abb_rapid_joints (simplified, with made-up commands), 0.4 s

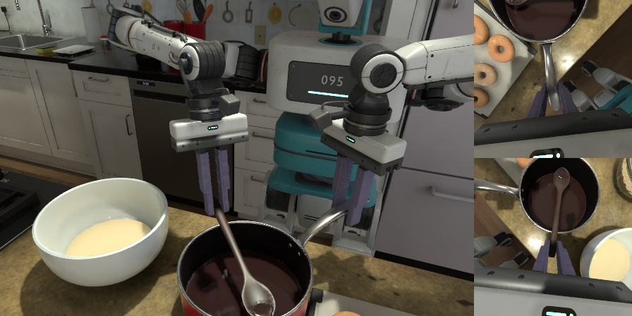R joints 120 45 -109 110 106 -73 21, 463 -151 107, 19 16 -97, 67 -75 1, 17. L joints 123 25 -108 104 -62 80 -148, 403 75 111, 0 0 -100, -64 -77 0, 26. Torso joints 354. Camera 930 56 496, -82 -30 -49, -34 94 1
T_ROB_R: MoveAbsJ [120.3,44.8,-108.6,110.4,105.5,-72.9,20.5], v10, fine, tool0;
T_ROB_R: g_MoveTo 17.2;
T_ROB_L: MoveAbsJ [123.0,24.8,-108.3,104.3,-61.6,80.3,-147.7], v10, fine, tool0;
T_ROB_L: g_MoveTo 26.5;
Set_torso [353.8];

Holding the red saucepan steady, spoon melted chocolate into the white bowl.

T_ROB_R: MoveAbsJ [120.0,49.6,-108.4,115.2,102.2,-68.8,21.6], v50, fine, tool0;
T_ROB_R: g_MoveTo 0.0;
T_ROB_L: MoveAbsJ [123.0,24.7,-108.3,104.3,-61.6,80.3,-147.7], v10, fine, tool0;
T_ROB_L: g_MoveTo 0.3;
